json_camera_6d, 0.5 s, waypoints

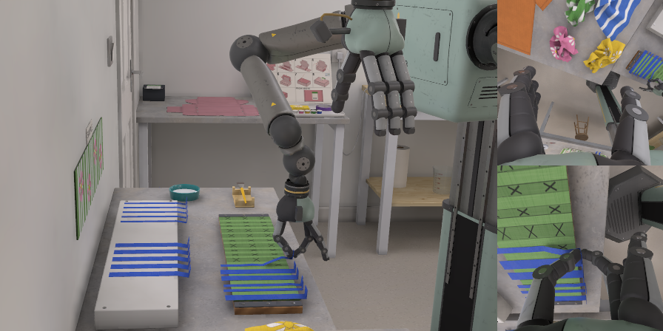R 107 211 1699, -5 96 27, 99 2 11, 0, tips 0 -6 144, 23 84 143, 0 7 145, -23 79 145. L 166 -76 989, -3 96 28, -40 -26 88, 126, tips 0 76 145, 23 -74 147, 0 -74 147, -23 -74 147. Base. Camera 720, 3 -96 -27
{"right": {"position": [0.107, 0.211, 1.699], "rotation": [-0.100, -0.274, 0.956, 0.994, 0.020, 0.110], "gripper": 0.000, "thumb": [0.000, -0.006, 0.144], "index": [0.023, 0.084, 0.143], "middle": [0.000, 0.007, 0.145], "ring": [-0.023, 0.079, 0.145]}, "left": {"position": [0.166, -0.076, 0.989], "rotation": [-0.917, 0.084, -0.390, -0.398, -0.264, 0.879], "gripper": 0.126, "thumb": [0.000, 0.076, 0.145], "index": [0.023, -0.074, 0.147], "middle": [0.000, -0.074, 0.147], "ring": [-0.023, -0.074, 0.147]}, "base": [0.000, 0.000, 0.000]}

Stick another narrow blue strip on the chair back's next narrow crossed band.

{"right": {"position": [0.108, 0.226, 1.703], "rotation": [-0.099, -0.269, 0.958, 0.995, 0.001, 0.103], "gripper": 0.000, "thumb": [0.000, 0.003, 0.139], "index": [0.023, 0.088, 0.140], "middle": [0.000, -0.009, 0.137], "ring": [-0.023, 0.080, 0.145]}, "left": {"position": [0.166, -0.076, 0.988], "rotation": [-0.917, 0.083, -0.390, -0.398, -0.263, 0.879], "gripper": 0.126, "thumb": [0.000, 0.076, 0.145], "index": [0.023, -0.074, 0.147], "middle": [0.000, -0.074, 0.147], "ring": [-0.023, -0.074, 0.147]}, "base": [0.000, 0.000, 0.000]}
